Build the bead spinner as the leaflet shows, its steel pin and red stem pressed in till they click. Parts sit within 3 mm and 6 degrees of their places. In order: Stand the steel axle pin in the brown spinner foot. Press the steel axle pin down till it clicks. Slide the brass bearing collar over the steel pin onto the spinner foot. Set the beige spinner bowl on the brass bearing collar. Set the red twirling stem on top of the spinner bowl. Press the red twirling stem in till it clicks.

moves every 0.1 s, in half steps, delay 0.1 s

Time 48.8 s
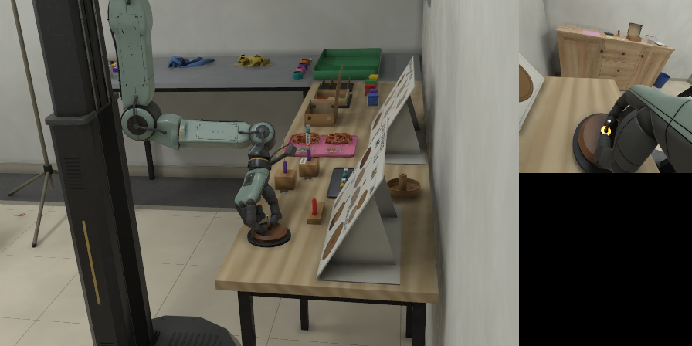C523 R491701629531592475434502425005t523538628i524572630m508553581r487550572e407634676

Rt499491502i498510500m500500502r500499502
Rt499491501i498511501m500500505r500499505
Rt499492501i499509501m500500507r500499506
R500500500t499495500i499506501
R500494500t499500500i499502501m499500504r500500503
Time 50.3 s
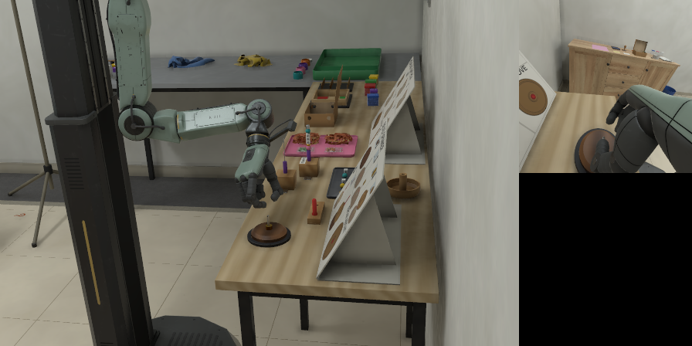C523 R494683631529592473444493417020t522529629i523583630m508552589r487548580e405634676

R537464535483468511500i500501500
R537468535483470513500
R539470537483470513500
R539472537485468513500
R541474537485468513500
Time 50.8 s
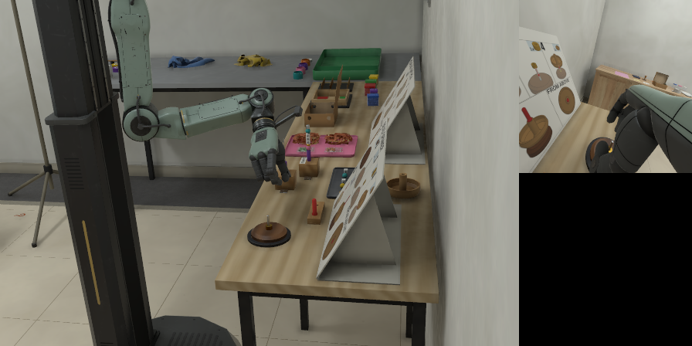C523 R503673640527590466472474408023t522527629i522586630m508552589r487548580e408634674

R543474537487468515500
R543476537487468515500
R545478538487468515500
R545478538487468515500
R545480538489468515500
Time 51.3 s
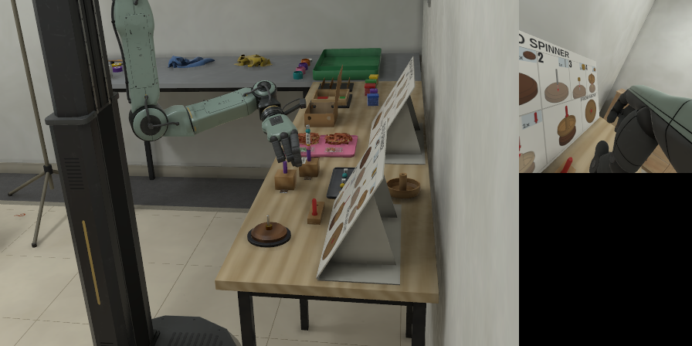C523 R515666650525589462506459409023t522527629i522586630m508552589r487548580e413634675

R547482538489468515500
R549482538489468515500
R549484536489468515500
R551486536489468513500
R551488536489468515500
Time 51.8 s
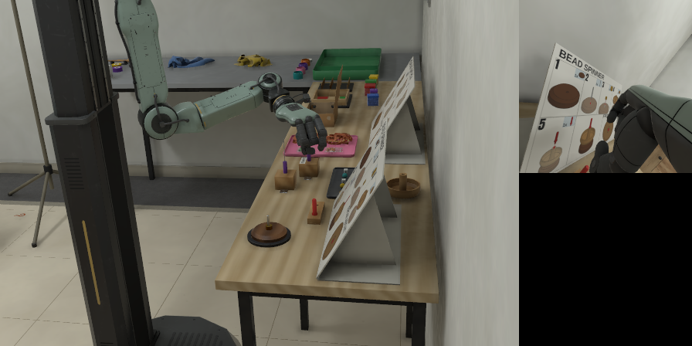C523 R529661660523588459539453421023t522527629i523586630m508552589r487548580e419634677

R552488534491468515500
R554490532491468515500
R556494530491468515500
R558496530491468515500
R560498529491466515500
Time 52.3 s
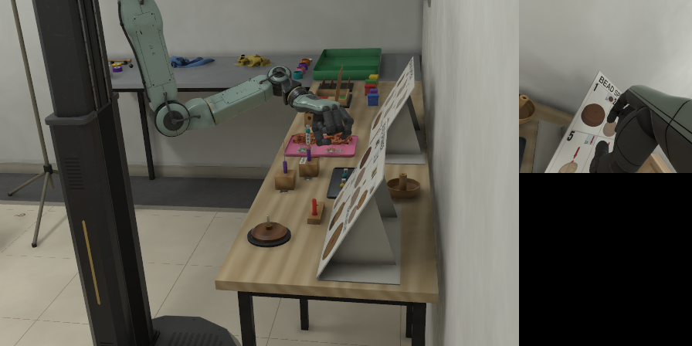C523 R543658670522587456567454442023t522527629i523586630m508552589r487548580e427634680

R560500527493466515500
R558506525493468515500
R560508523493466515500
R561512521493466515500
R561514517493466514500
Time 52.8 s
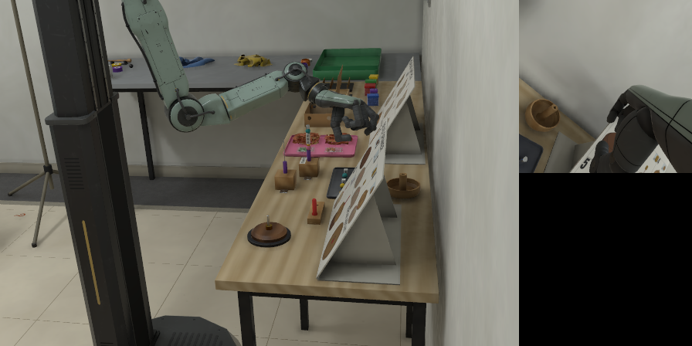C523 R560659677522587456588463471023t522526629i523586630m508552589r487548580e438632682

R561520515493466514500
R561524513493466515500
R557528510495468516500
R556532506495468514500
R554538504493466514500
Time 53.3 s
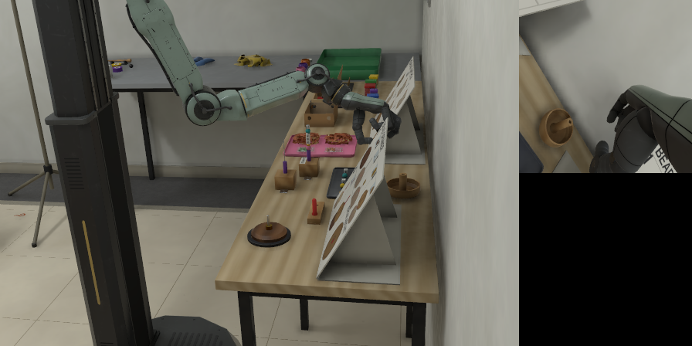C523 R577664681523587456597476503023t522526629i523586630m508552589r487548580e451628683

R550544502493466514500
R546548500495466514500
R540552497495466514500
R530558498495464514500
R522560498495466514500
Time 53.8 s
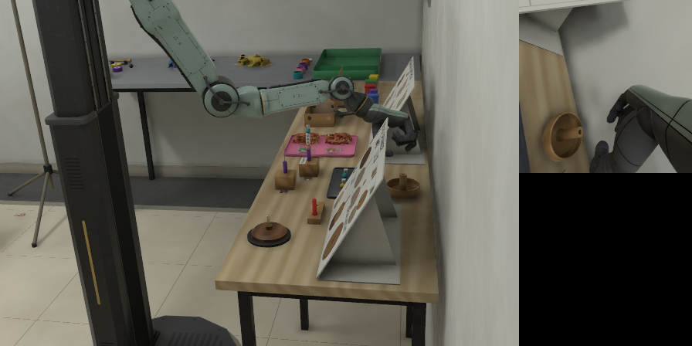C523 R591676682525586456593491535023t522526629i523586630m508552589r487548580e464622682

R512548497495474510500
R504534498498484506500
R498518500500492504500
hold
hold
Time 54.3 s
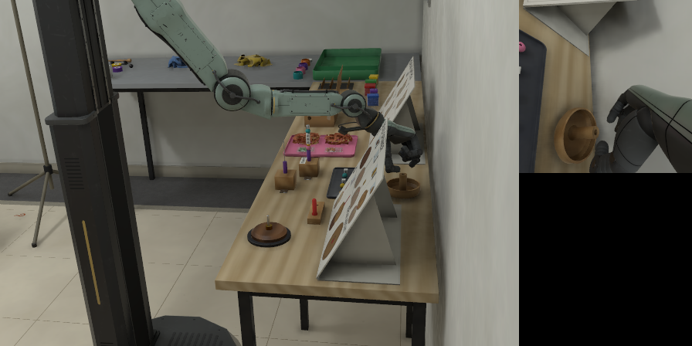C523 R594687682527587458584500554023t522526629i523586630m508552589r487548580e471618680

hold
R500516500
R498532500
R498534500
R498528500
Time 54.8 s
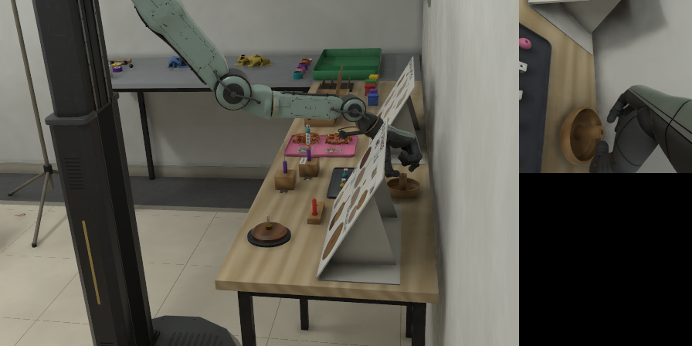C523 R594692682526587458584500554023t522526629i523586630m508552589r487548580e472617680

R498520500
R498512500
R500504500
hold
hold
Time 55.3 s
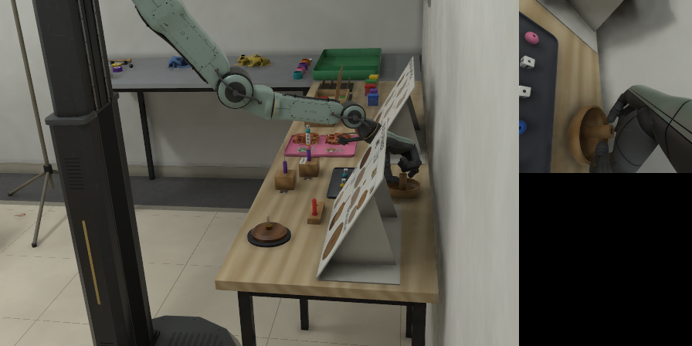C523 R594695682526587458584500554023t522526629i523586630m508552589r487548580e474616680

Rt500502500i500499500
Rt500505500i500496500
hold
Ri501496500
Rt500502500i501496500
Ri501496500
Rt500502500i500496501
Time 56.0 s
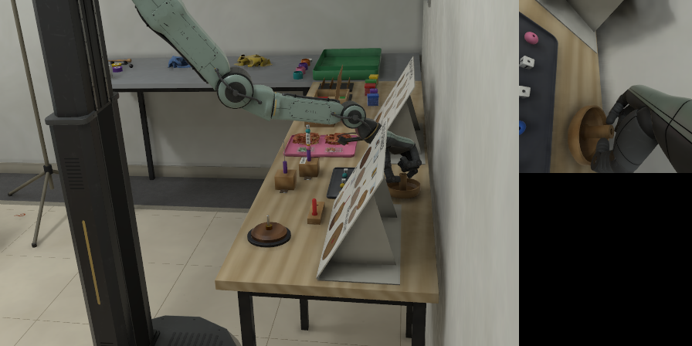C523 R594695682526587458584500554016t523532629i523581630m508552589r487548580e474616680

Rt500503500i500496501
Rt500503500i500495500
Rt500503500i501495500
Rt500503500i501495500
Rt500499499i500499499
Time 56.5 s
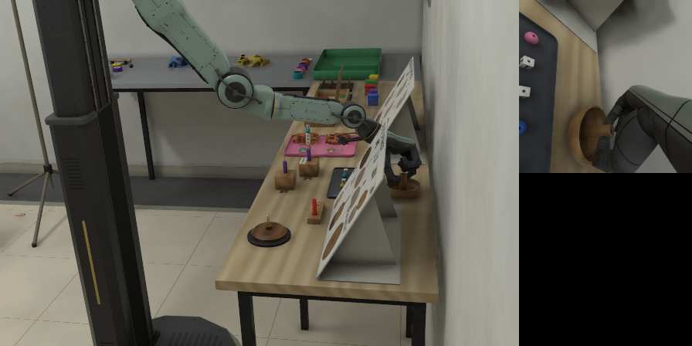C523 R594695682526587458584500554009t523535629i524574631m508552589r487548580e474616680

Rt500501499i500498498m500500499r500500499
Rt500504498i500496497m500500496r500500496
Ri501495498
R500496500t500506498i501494498m500500496r500500496
R500490500m500500496r500500497
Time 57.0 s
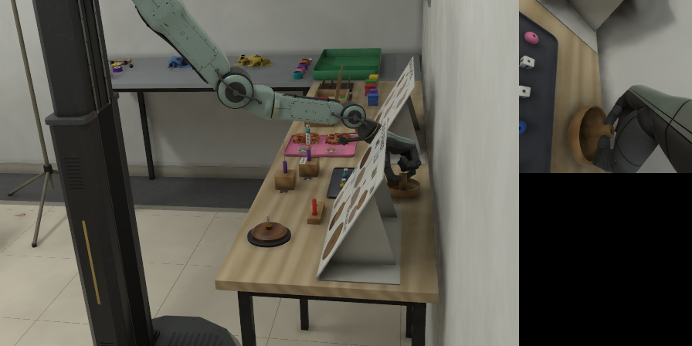C523 R594695682526587458584500554007t522536628i524573630m508552586r487549577e474616680

R500484500m500500496r500500497
R500480500m500500496r500500497
R500476500t501505498m500500496r500501497
R498476500
R500484500m500500497r500501497
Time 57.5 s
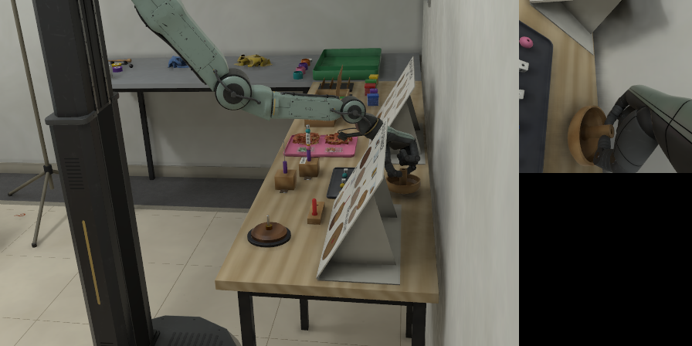C523 R594691682527587458584500554007t522537628i524572630m508553580r487549572e472618680

hold
Rm500501498r500501498
hold
R500494500m500501499r500502499
R494474502500492500500
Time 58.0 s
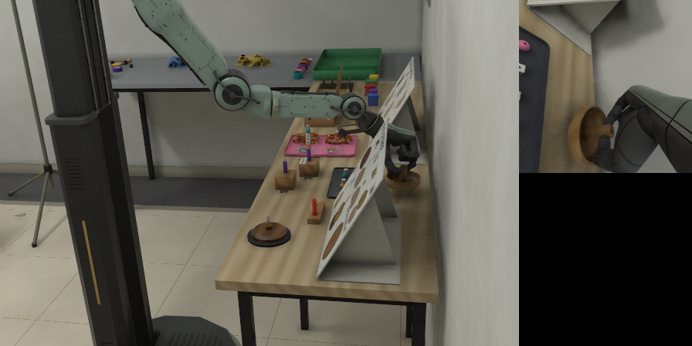C523 R594689682526587458584500554007t522537628i524572630m508553577r487550569e472618680

R488454505500484500500
R473442510500480500500
R459436517500478500500
R444438520500476500500
R432440519500474502500
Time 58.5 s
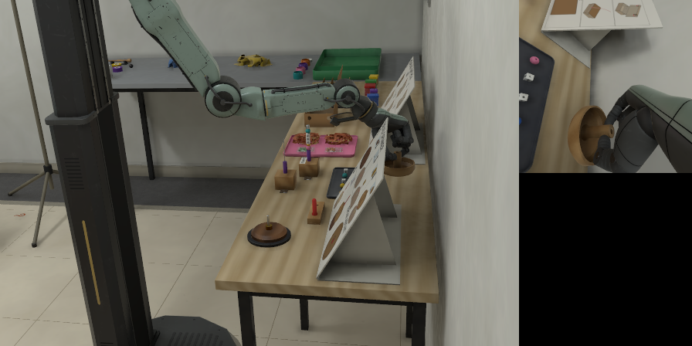C523 R588677684533587462576500565007t522537628i524572630m508554576r487552568e464623678

R421444516500476502500
R413450513500478502500
R407458507502478502500
R402464497502480502500
R401472488500482502500
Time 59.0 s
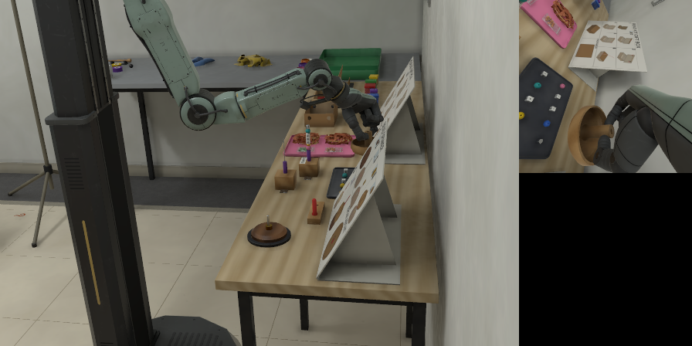C523 R567662689541587471559499581007t522537628i524572630m508554576r487552568e446630676

R401480478500484502500
R402486466500486502500
R405492457500488502500
R410498449500490504500
R414502441500492504500
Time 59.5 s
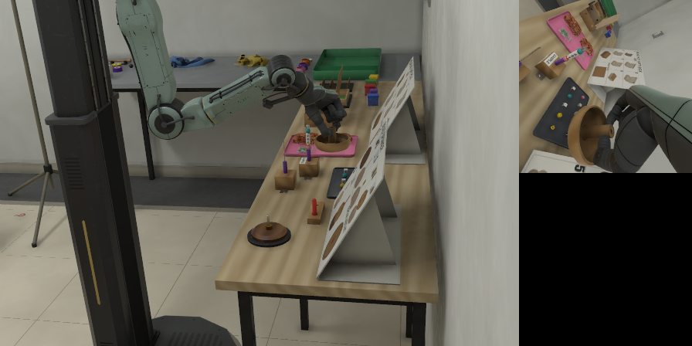C523 R540656682545586477546499589007t522537628i524572630m508554576r487552568e424634675

R419508434500494502500
R423512428
R428516424
R432520421
R436522419
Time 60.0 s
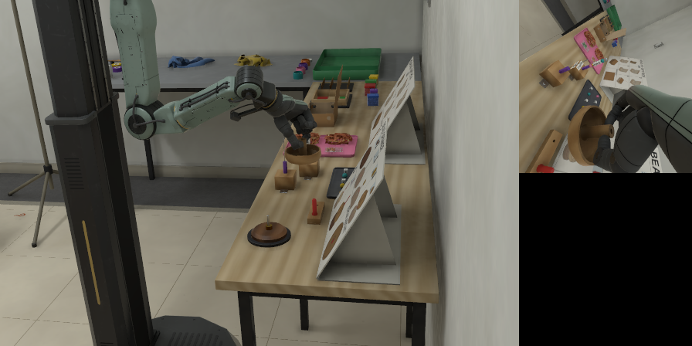C523 R519658664546586480541499591007t522537628i524572630m508554576r487552568e409634678

R440526417498504504500
R444530418498506504500
R446534416498508502500
R448542418500512502500
R454552422500514504500
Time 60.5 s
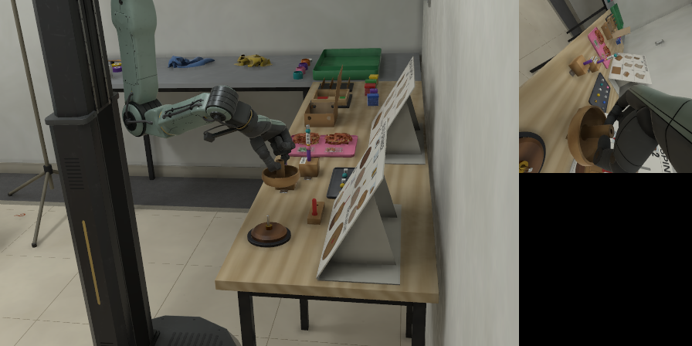C523 R502664642546586478544499590007t522537628i524572630m508554576r487552568e408634683

R463554437498512504500
R477548462498510502500
R489536485t502505498
R496518496498504502500
hold
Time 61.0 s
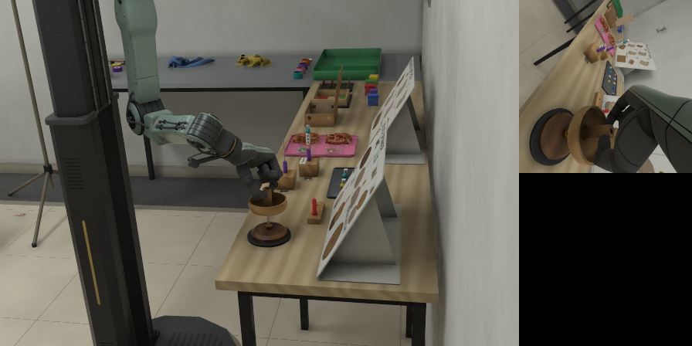C523 R494677628543587475552499586007t522537628i524572630m508554576r487552568e409634685

hold
R498506498
R498512496
R498512498
R500508500
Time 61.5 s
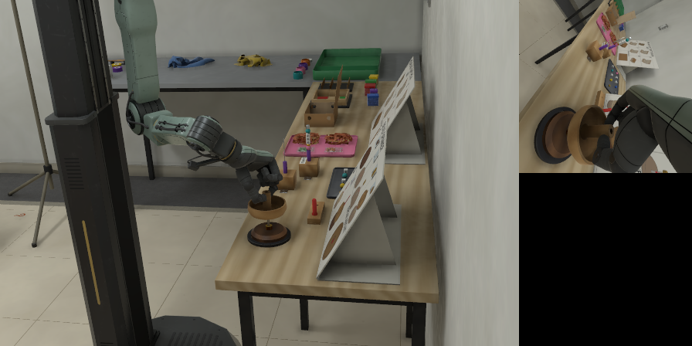C523 R494679628542587474553500585007t523537628i524572630m508554576r487552568e409634685

R500508500
R500510500
R500514500
R500518500
R500522500
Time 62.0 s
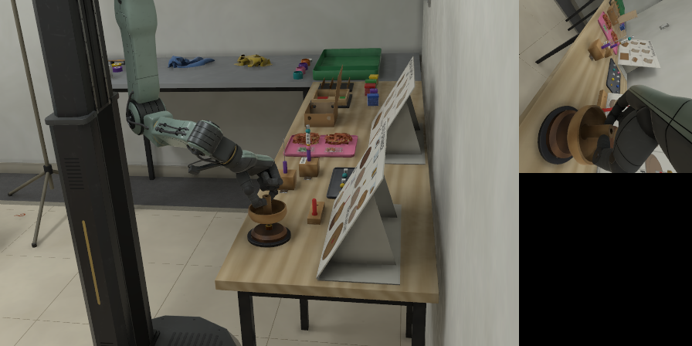C523 R494682628542587474553500585007t523537628i524572630m508554576r487552568e409634685

R500522502
R500516502
R498510500
R498504500
R500502500
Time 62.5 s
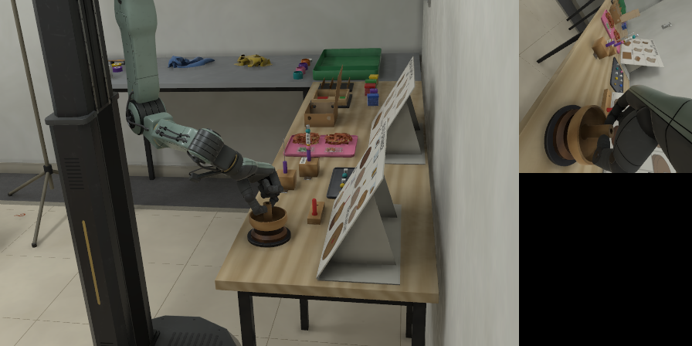C523 R494687628542587474553500585007t523537628i524572630m508554576r487552568e409634685

hold
hold
Rt500504498i500496499
R500502500t500501500i500499500
Rt500499500i500501500
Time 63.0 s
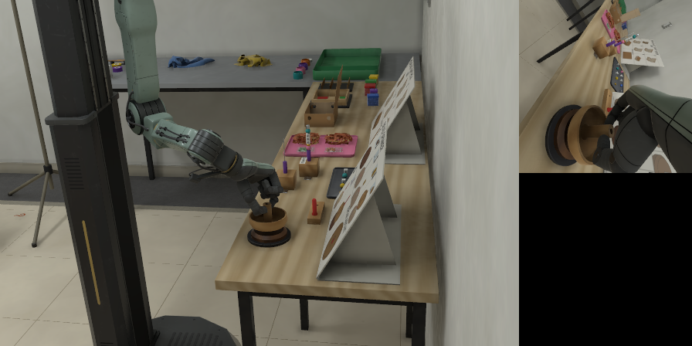C523 R494687628542587474553500585007t523537628i524573630m508554576r487552568e409634685

hold
Rt500499500
Rt500499500i500501500
Rt501496501i500503500
Rt500492501i499509500m500499504r500499503
Rt500491500i499510500m500499508r500499506
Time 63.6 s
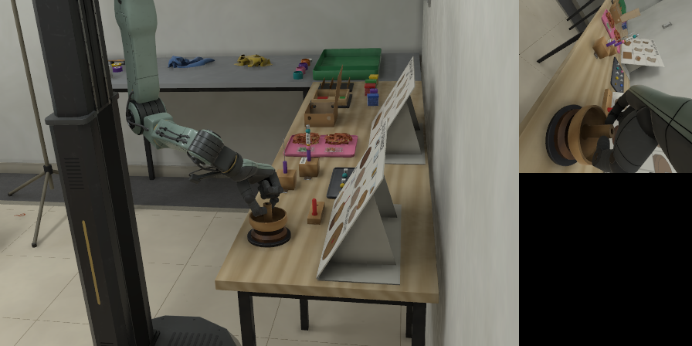C523 R494687628542587474553500585011t523534629i524575631m508554576r487552568e409634685

Rt499495500m500498509r500499506
Rt499500499m500500507r500499506
R500498500m500500505r500498505
R500492500m500501504r500498505
R500482500
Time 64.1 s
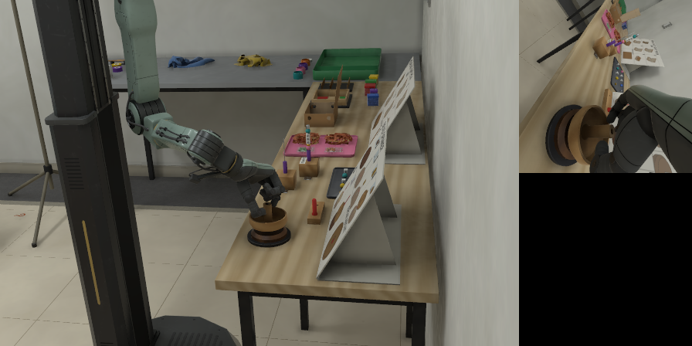C523 R494687628542587474553500585022t522527629i523585631m508552587r487550576e409634685

R500470500
R502462502t500502500i500498500
R517460511504502500500t500505500i500495500
R537466521506506500500t500501500i500499500
R558482534506508500500t500505499i500495498m500500499r500500499
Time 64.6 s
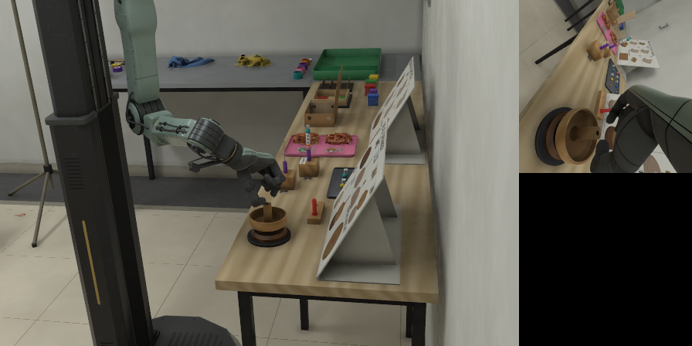C523 R495679629542587474553499585019t522529629i523583631m508553589r487548579e409634685

R575496546508510499500t500499500i500498500m500499500r500500501
R582508550508510499500t500502500
R582516552508510499500t500503499i500496499m500500499r500500499
R578526550508510497500t500500501i500501500m500500501r499500500
R571534546508510497500t500500501i500501500r499500500
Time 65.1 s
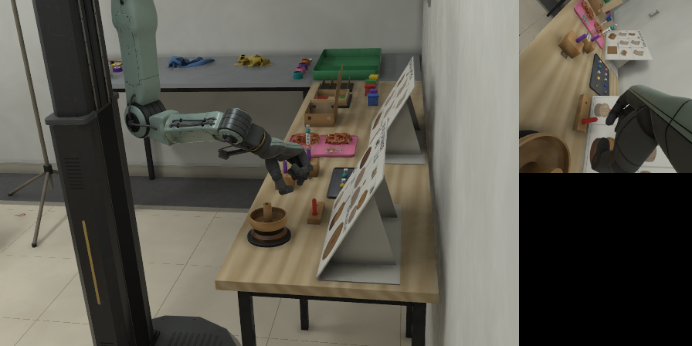C523 R515678641539589476561495579014t522533628i523579630m508552589r487548580e410634680

R548540532506506496500t500499501m500500501r500500501
R523538516504504496500
R506524504
R500510500
hold
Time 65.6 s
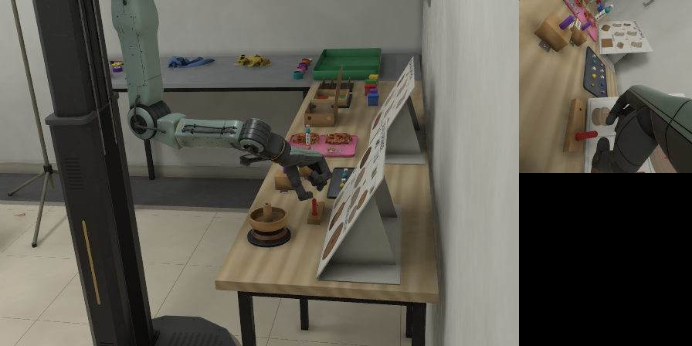C523 R526687648539590478565490575014t522533629i523580630m508552590r487548580e413634677

hold
R500516500
R500530500
R500534500
R498528500
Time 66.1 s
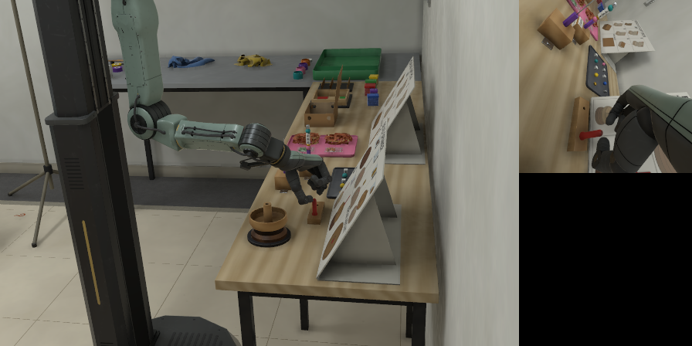C523 R526691648539589478565490575014t522533629i523580630m508552590r487548580e413634677

R500520500
R500512500
hold
hold
Rt500502500i500499501
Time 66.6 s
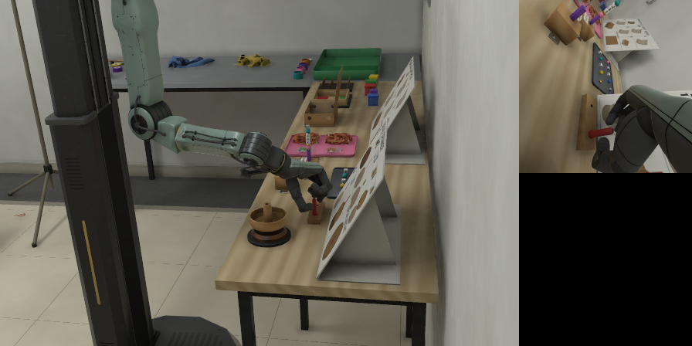C523 R526695648539589478565490575014t522533629i523580630m508552590r487548580e413634677

Rt500505500i500496501
Ri500495500
Ri501494500
Ri501494500
Rt500501500i501495500
Rt500502500i501494500
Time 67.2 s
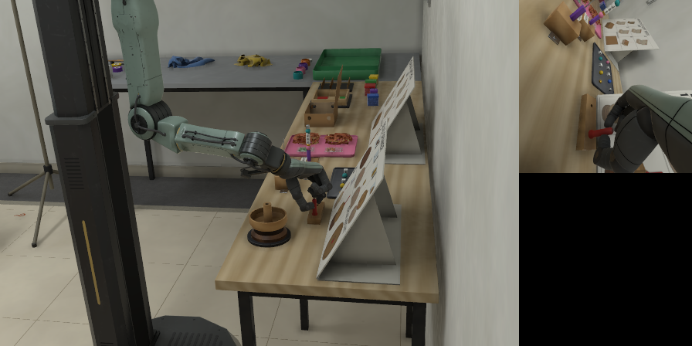C523 R526695648539589478565490575005t522538629i524572631m508552590r487548580e413634677

Rt500502500i500494500
Rt500503500i500495500
Rt500500499i500499499
Rt500502498i500498498m500500499r500500498
Rt501503498i501497497m500499496r500500496
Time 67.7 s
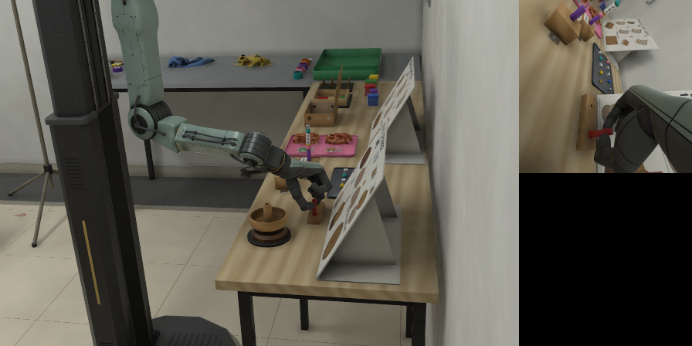C523 R526695648539589478565490575002t522539629i524568631m508552590r487548580e413634677

hold
R500494500t500504499i500496499m500500496r500500496
R500488500i500496499m500500496r500500497
R500486500m500500496r500500497
R500484500m500500496r500501497
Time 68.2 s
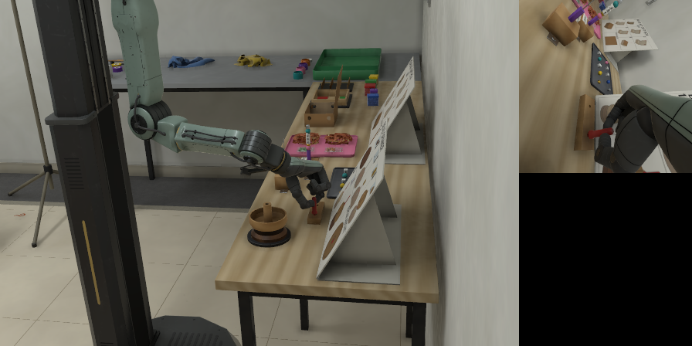C523 R526694648539589478565490575000t522540628i525567631m508552583r487549574e413634677

R500480500
R500478500m500501497r500501497
R500486500
hold
Rm500501499r500501499
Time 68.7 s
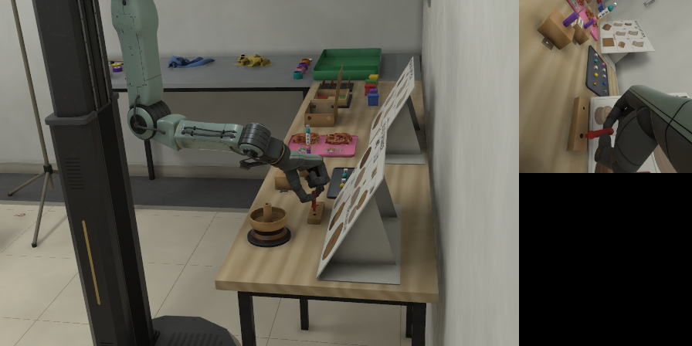C523 R526690648539589478565490575001t522540628i525567631m508553579r487550570e413634677

hold
R500496500
R494476498
R485454491
R460442475
R437442459
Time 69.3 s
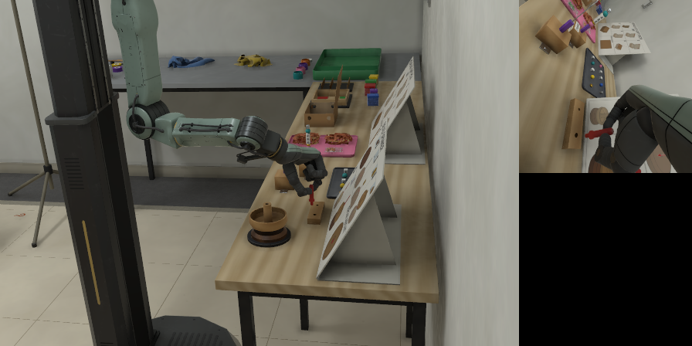C523 R523683646539589478565490575001t522540628i525567631m508554578r487551569e412634678

R423450452500498500500
R416460447
R414466445500498502500
R418474448500496502500
R439488459
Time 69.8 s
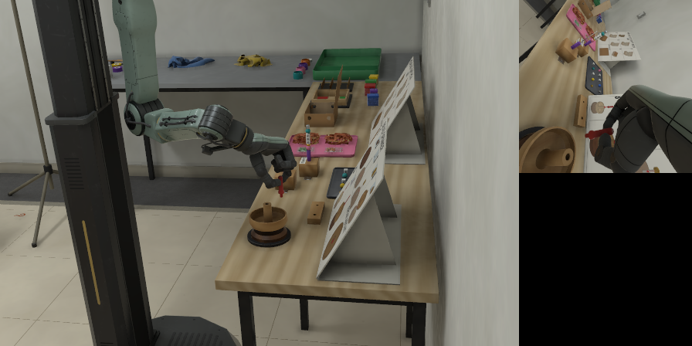C523 R501670633541589479564489576001t522540628i525567631m508554578r487551569e408634684

R462502473500498504500
R483506487
hold
R500502500
hold
